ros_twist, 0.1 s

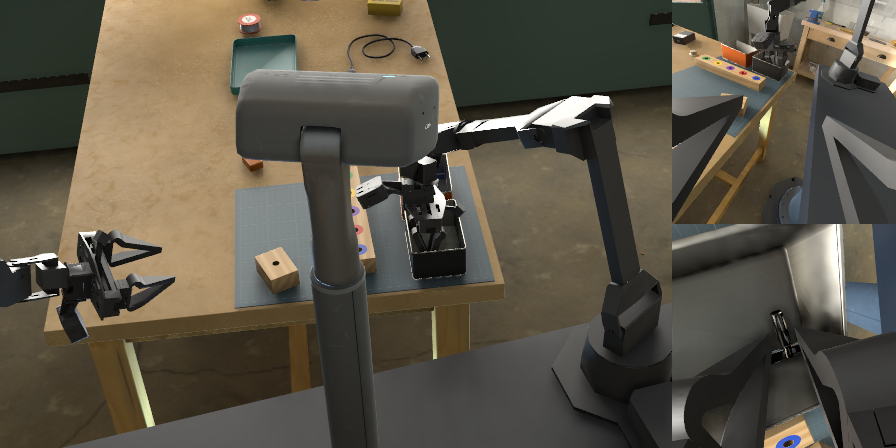R 363 -253 27, -25 9 -97, -95 19 26, 20. L 270 174 207, 16 -94 -29, -99 -16 -5, 66. Camera -980 136 1262, 76 -14 -64, -24 -97 -8

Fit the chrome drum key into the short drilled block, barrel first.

right_twist: {linear: {x: -0.003, y: -0.001, z: -0.036}, angular: {x: 0.00, y: 0.00, z: 0.00}}
right_gripper: {position: 0.020}
left_twist: {linear: {x: 0.000, y: 0.000, z: 0.000}, angular: {x: 0.00, y: 0.00, z: 0.00}}
left_gripper: {position: 0.066}
